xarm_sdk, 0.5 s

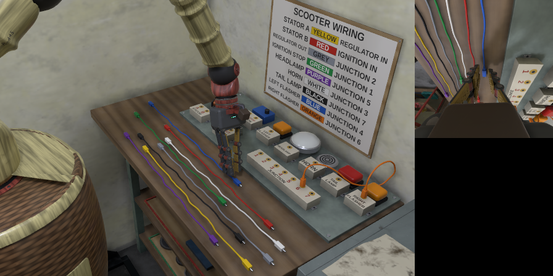R -71 -610 45, -30 15 -94, -20 -98 -9, 21. Base. Camera -707 132 806, 58 -59 -56, -71 -71 0
arm.set_servo_cartesian([-71.0, -610.3, 45.0, -174.5, 18.8, -9.7])
arm.set_gripper_position(135)
base.move(0.0, 0.0, 0.0)

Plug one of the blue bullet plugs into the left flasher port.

arm.set_servo_cartesian([-83.7, -606.9, 24.6, -174.7, 18.6, -9.8])
base.move(-0.1, 0.0, 0.0)
